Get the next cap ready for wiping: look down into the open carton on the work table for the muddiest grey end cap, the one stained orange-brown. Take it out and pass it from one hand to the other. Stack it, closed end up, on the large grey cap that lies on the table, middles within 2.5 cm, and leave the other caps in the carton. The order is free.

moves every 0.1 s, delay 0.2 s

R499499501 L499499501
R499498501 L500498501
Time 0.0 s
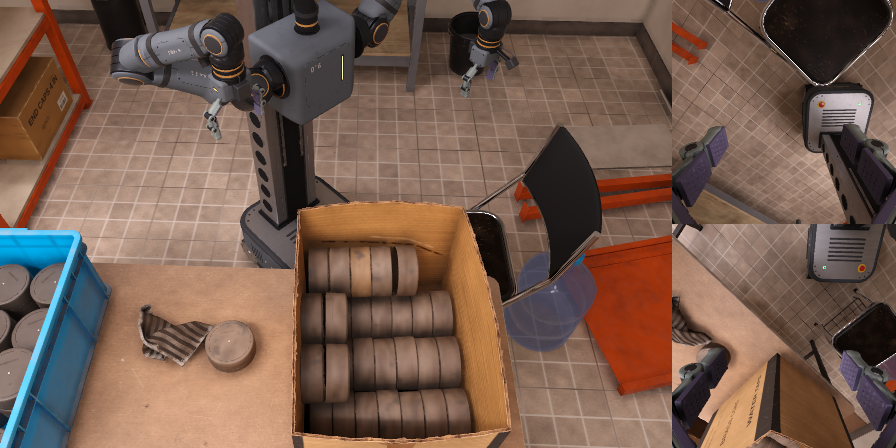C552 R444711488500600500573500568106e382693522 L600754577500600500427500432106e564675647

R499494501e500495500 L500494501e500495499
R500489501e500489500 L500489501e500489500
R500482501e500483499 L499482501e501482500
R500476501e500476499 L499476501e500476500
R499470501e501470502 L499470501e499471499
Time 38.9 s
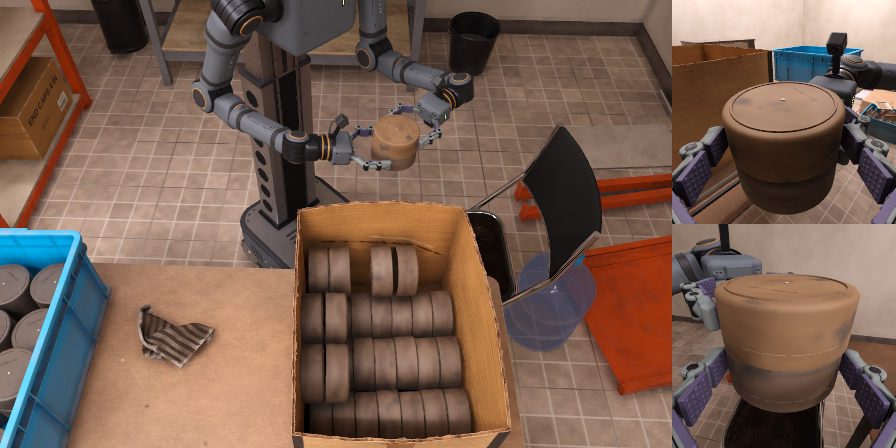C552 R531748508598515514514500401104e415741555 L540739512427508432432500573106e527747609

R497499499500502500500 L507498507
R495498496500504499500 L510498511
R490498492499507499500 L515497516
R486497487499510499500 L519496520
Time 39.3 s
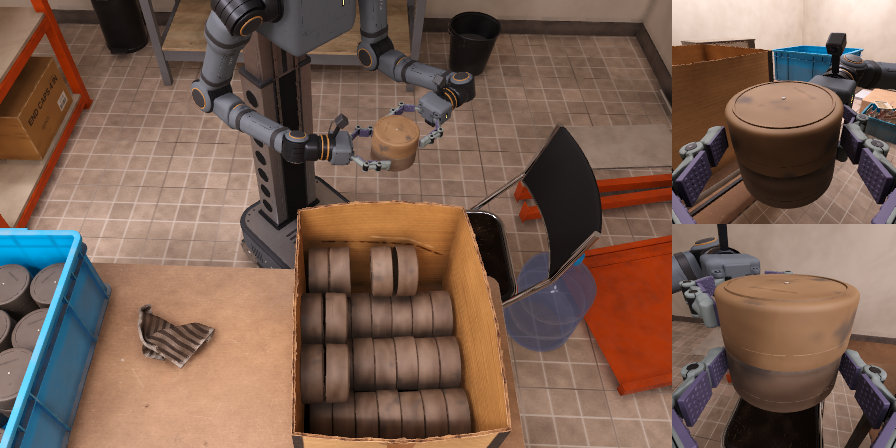C552 R530748508598515513513500401104e414741555 L541739513427508432432500573106e528747610

R480497482499514499500 L523495523
R475495478499518499500 L524494524
R471495476499521499500 L524495523
R468495475499523500500 L521495521
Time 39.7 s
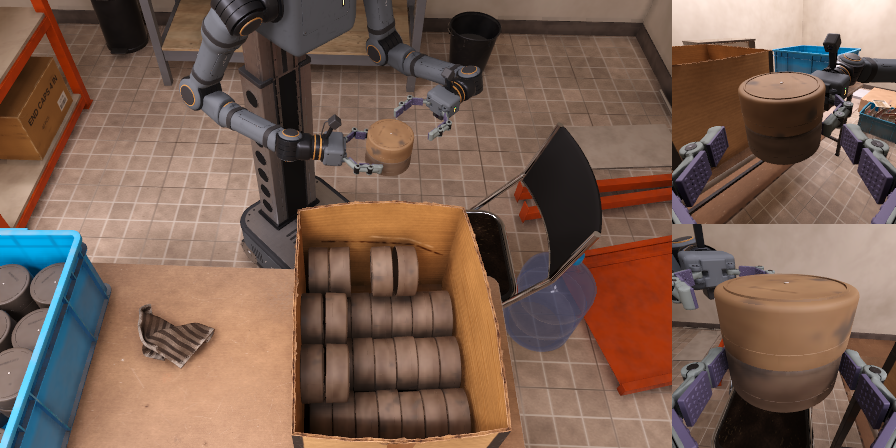C552 R526748503599514502502500400104e408738554 L548738519427508432432500573106e535747616

R466496475500524500500 L516496516
R465497476500524500500 L511497512
R463500476500524500500 L506498507
R462502477500523500500
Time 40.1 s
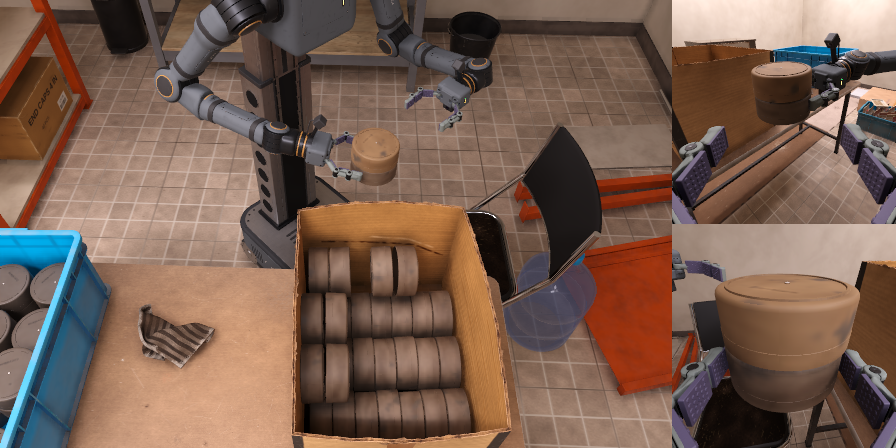C552 R516747495596515478478499403104e394729551 L554736525427508432432500573106e543744624

R460505477500523500500
R458508477500524500500
R456511477500524500500
R454514478500524500500
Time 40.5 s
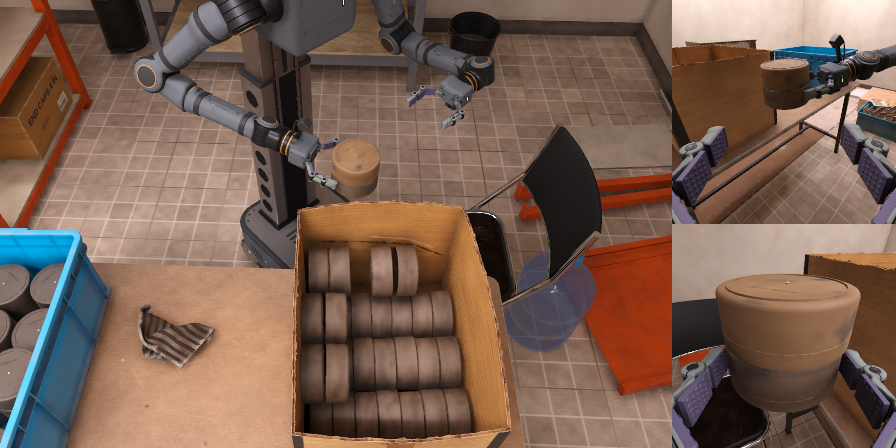C552 R504748487588515455454500411104e384719548 L556736526427508432432500573106e545744626

R452518479499524500500
R450521478499523500500
R449525478498523500500
R449528477498522500500
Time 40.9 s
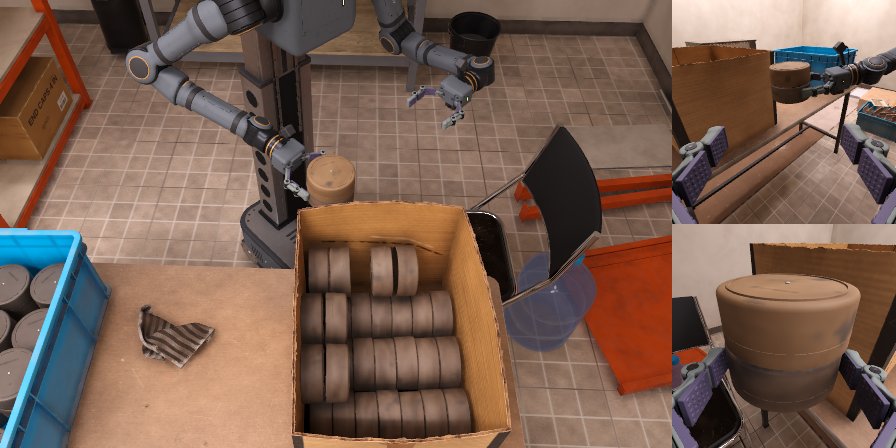C552 R490753480573515434433500426104e380714550 L556736526427508432432500573106e545744626

R450531476498522500500
R452533475498521500500
R456535472498520500500
R459536469499519500500
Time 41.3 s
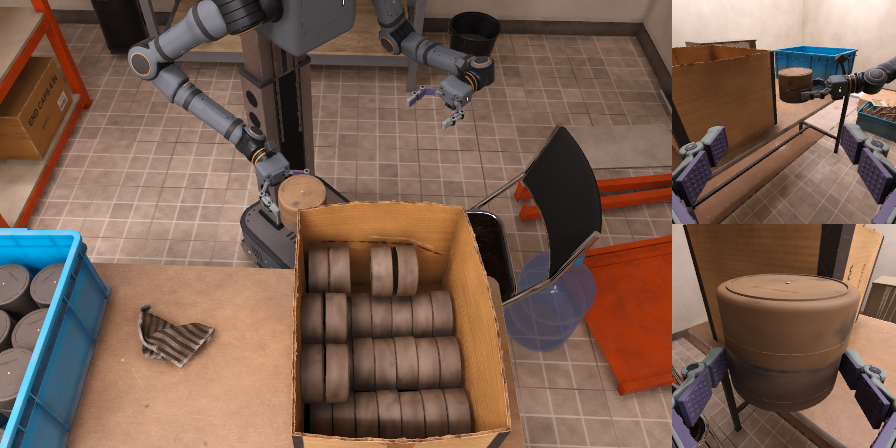C552 R474762472556514418418499443104e381714554 L555736526427508432432500573106e545744626

R463536465499518500500
R466535462499517500500
R470533458499516500500
R473531454500515500500
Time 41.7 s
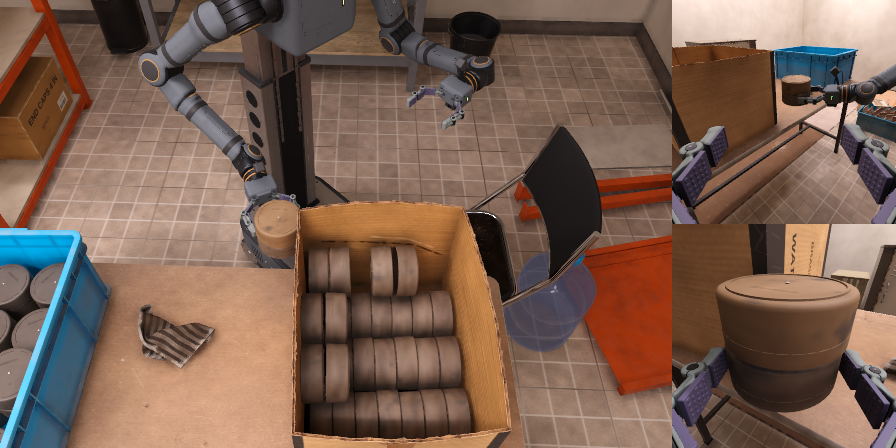C552 R461773462538512409408499461104e385720555 L556736526427508432432500573106e545744626

R476528451500513500500
R478525448500513500500
R479522446500512500500
R480519445500512500500
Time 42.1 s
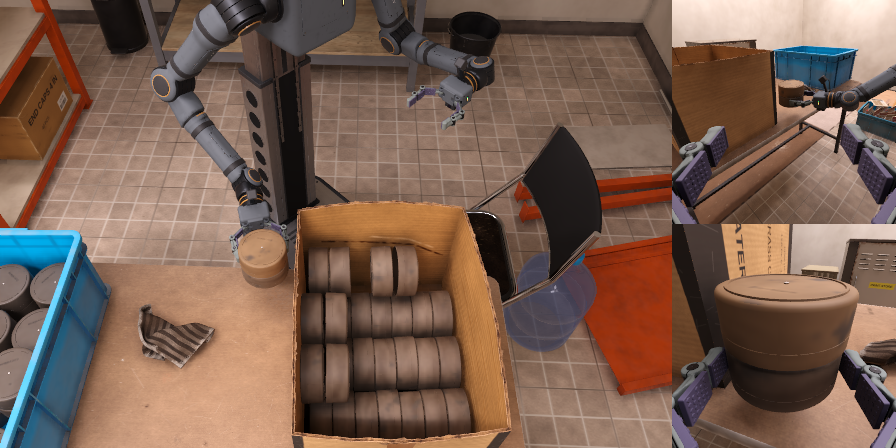C552 R453783447524512404403499476104e392728549 L555736526427508432432500573106e545744626

R480516444500511500500
R480514443500511500500
R479512444501511499500
R480511446501511499500
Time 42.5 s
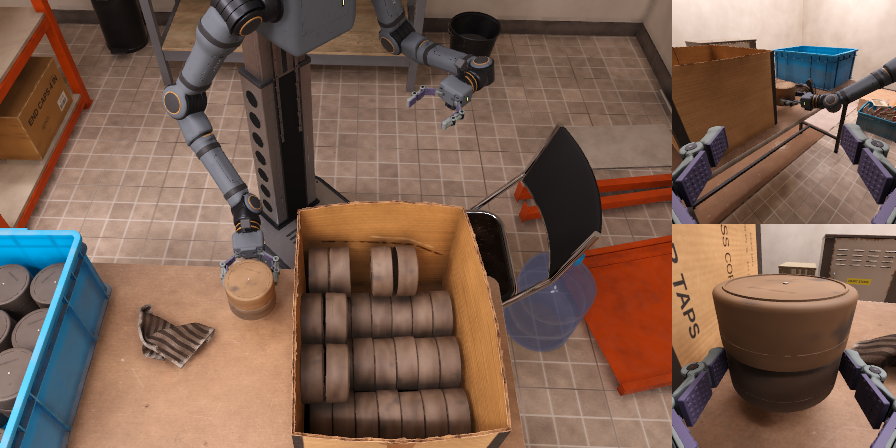C552 R447790429512511401401499488104e400734539 L555736526427508432432500573106e545744626

R482511452503510499500
R485512459504508499500
R489512468505506499500
R492512476504504499500
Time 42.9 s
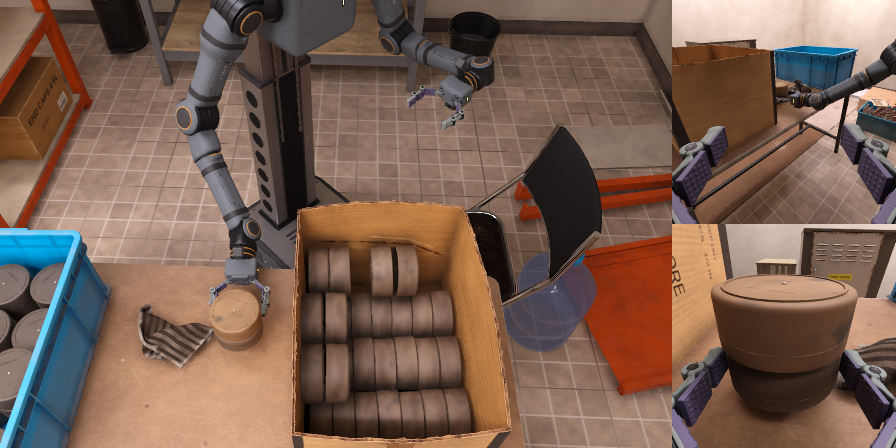C552 R440794411501513401400500499104e409738527 L555736526427508432432500573106e545744626

R496512485504502500500
R499511492503501500500
R500508497
R501505499
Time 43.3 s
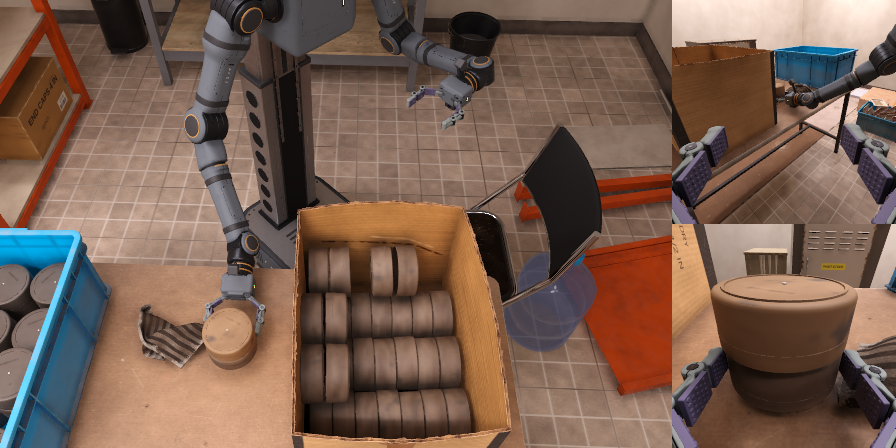C552 R438799403497518402400500503104e416738520 L555736526427508432432500573106e545744626

R500503501501500500500
R500502501
hold
hold
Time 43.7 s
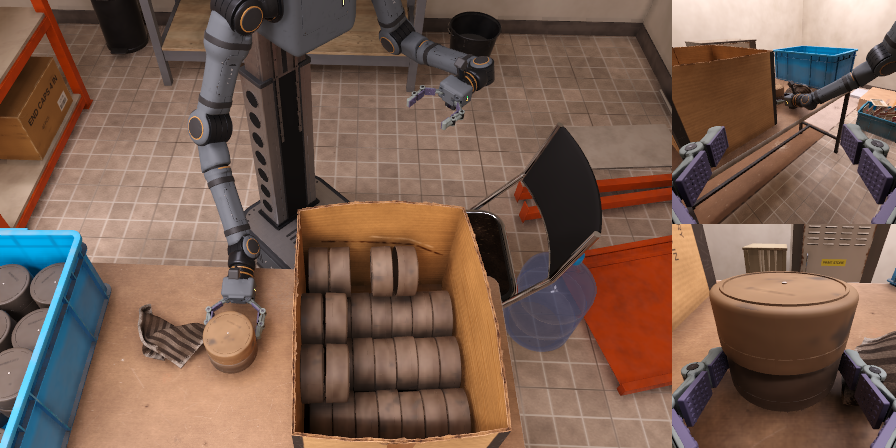C552 R438801403497519402400500504104e419739518 L555736526427508432432500573106e545744626

hold
hold
R500499501500500500510
hold
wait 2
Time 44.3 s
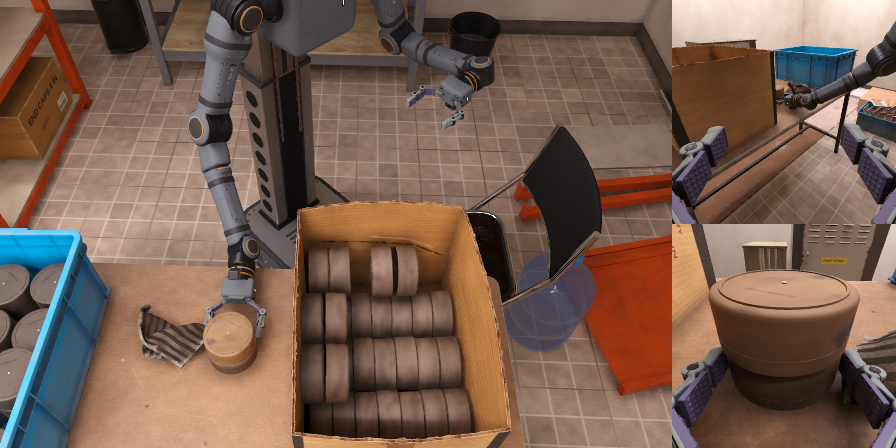C552 R438801403497520402400500504104e419739518 L555736526427508432432500573106e545744626

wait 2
R500498503
R500498506
R500497511
R500494517
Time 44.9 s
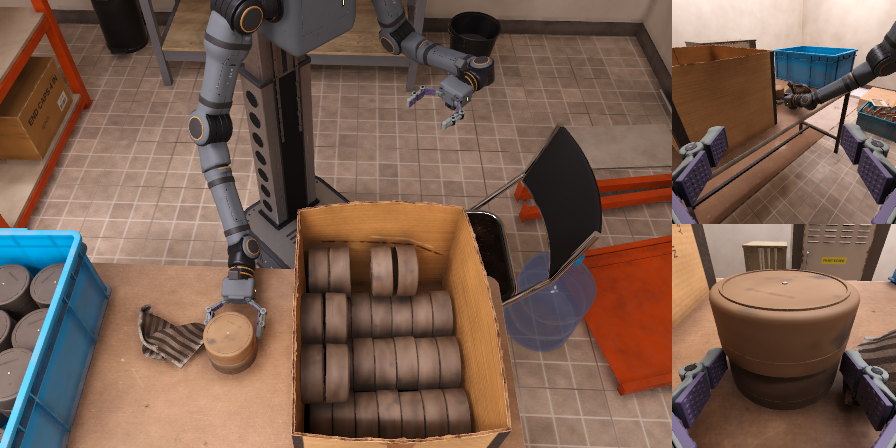C552 R438801403497520402400500504106e419739518 L555736526427508432432500573106e545744626

R500489524
R501483529
R501475532
R501469533
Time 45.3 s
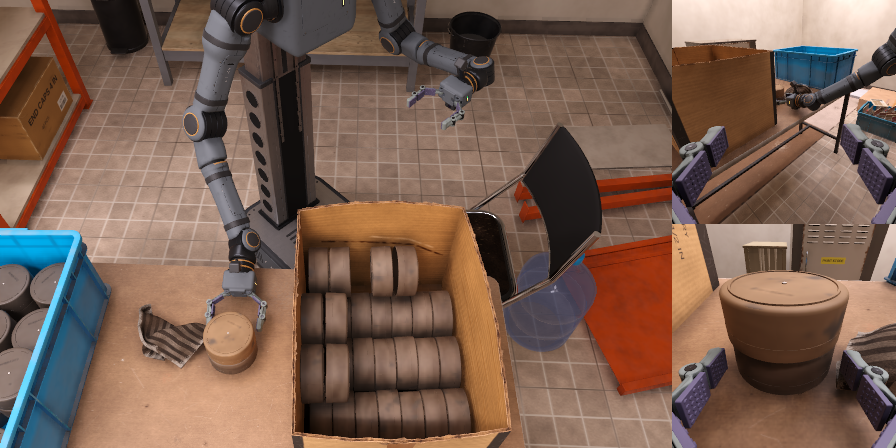C552 R438799408496520402400500504106e415739522 L555736526427508432432500573106e545744626

R502466530
R502466526
R501472520
R500478514
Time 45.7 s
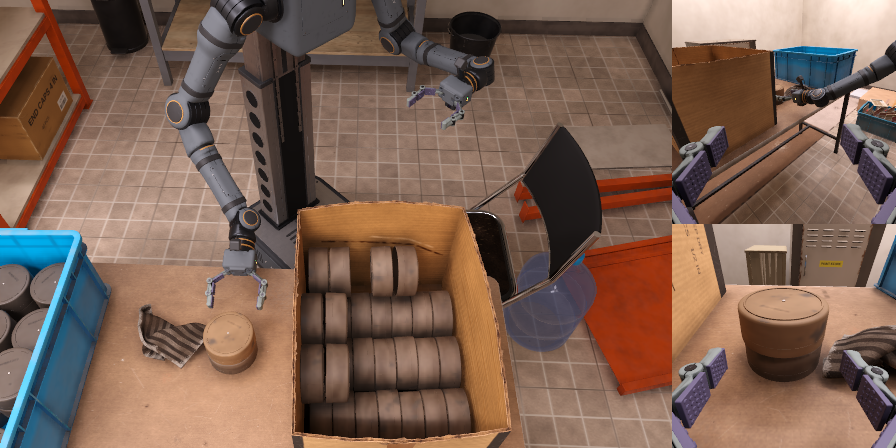C552 R439790418497520402400500504106e404735529 L555736526427508432432500573106e545744626

R500486508
hold
hold
hold
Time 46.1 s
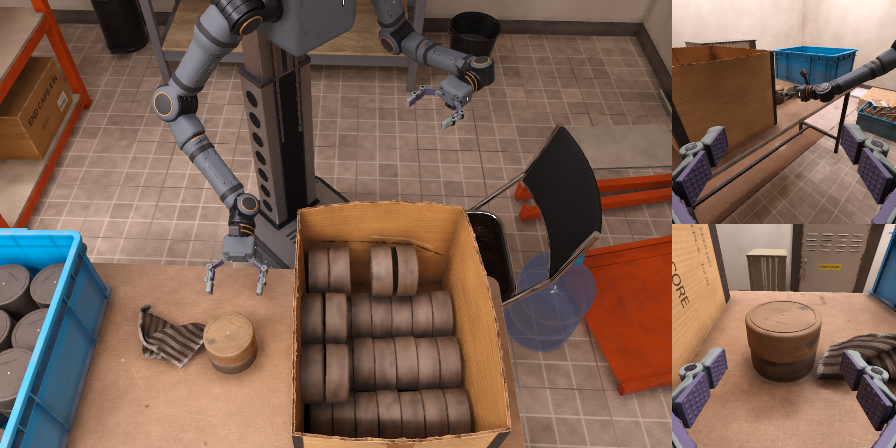C552 R439784422497520402400500504106e396730531 L555736526427508432432500573106e545744626

hold
hold
hold
hold
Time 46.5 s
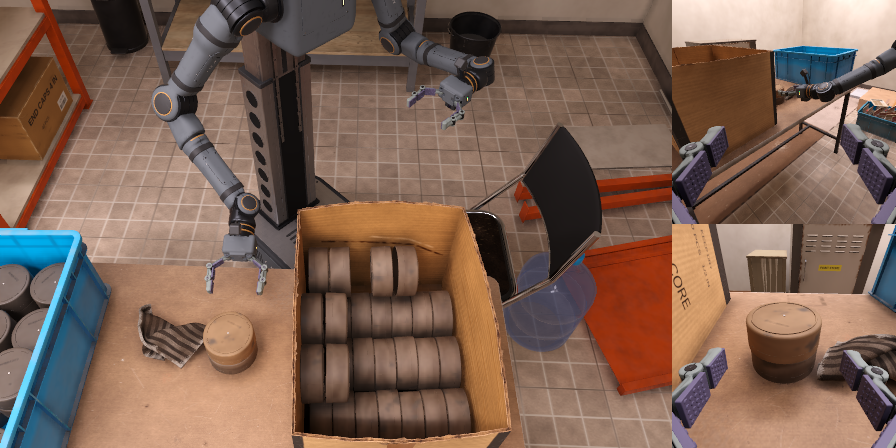C552 R439784422497520402400500504106e396730531 L555736526427508432432500573106e545744626

hold
hold
hold
hold
